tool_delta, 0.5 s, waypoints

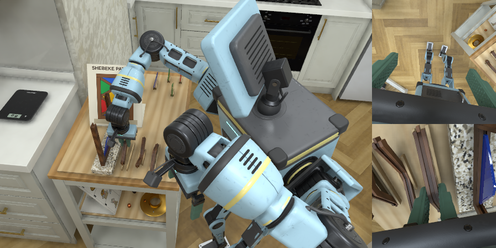R -221 953 817, 1 98 18, -100 0 9, 15. L 18 595 362, -1 100 0, -44 -1 90, 110. Base. Camera 1919, 3 71 70, 100 -4 0

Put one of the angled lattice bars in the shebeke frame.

R499492414510500558485 L500500500 B500500500
